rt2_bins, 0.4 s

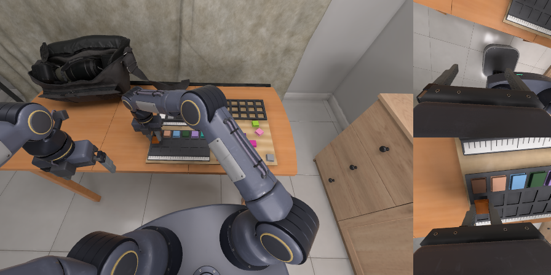R 510 142 57, -9 -6 -99, -19 -98 7, 29. L 288 278 252, 0 0 -100, 0 -100 0, 110. Base. Camera 42 -10 717, 54 -10 -83, -17 -99 0

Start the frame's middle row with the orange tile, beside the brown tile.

0 128 128 123 128 128 128 255 128 128 128 128 128 128 0 128 128 128
